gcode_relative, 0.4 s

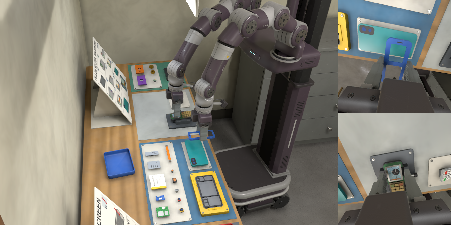R 524 94 63, -2 -1 -100, -13 -99 1, 41. L 485 320 98, 0 0 -100, -14 -99 0, 46. Base. Camera 954 1364 1070, -24 -76 -61, -96 29 1

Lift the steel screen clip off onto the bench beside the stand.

T1 G91 G1 X-0.2 Y0.4 Z-1.0
T2 G91 G1 X-0.4 Y-0.2 Z0.3 A0.0 B0.0 C0.0 S36.2
